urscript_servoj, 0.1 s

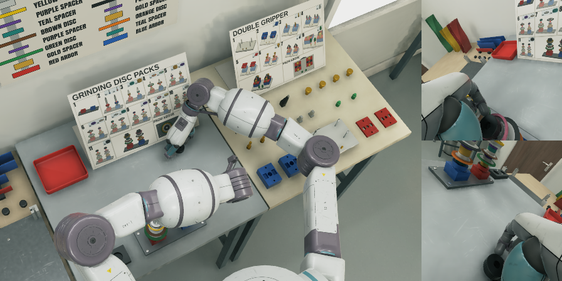R joints 123 40 -86 75 124 -82 -77, 811 -171 2, 0 1 -100, -34 94 1, 28, tips 24 24 133, 24 92 135, 8 54 92. L joints 161 13 -103 118 105 -105 156, 556 -58 150, 0 -1 -100, -51 -86 1, 27, tips 24 -25 133, 25 -91 135, 9 -54 93. Torso joints 281. Base. Camera 86 334 1676, 36 -33 -87, -50 -86 11
servoj([2.1536, 0.7037, -1.4967, 1.3100, 2.1568, -1.4396, -1.3467]) # right
rq_move(195) # right
set_thumb([0.024, 0.024, 0.133]) # right
set_index([0.024, 0.092, 0.135]) # right
set_middle([0.008, 0.054, 0.092]) # right
servoj([2.8137, 0.2241, -1.7939, 2.0517, 1.8278, -1.8362, 2.7244]) # left
rq_move(197) # left
set_thumb([0.024, -0.025, 0.133]) # left
set_index([0.025, -0.091, 0.135]) # left
set_middle([0.009, -0.054, 0.093]) # left
set_torso([0.281])
set_base([0.000, 0.000, 0.0000])

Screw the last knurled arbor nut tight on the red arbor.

servoj([2.1534, 0.7043, -1.4962, 1.3096, 2.1572, -1.4397, -1.3480]) # right
servoj([2.8142, 0.2163, -1.7976, 2.0458, 1.8320, -1.8427, 2.7289]) # left
rq_move(196) # left
set_thumb([0.024, -0.024, 0.133]) # left
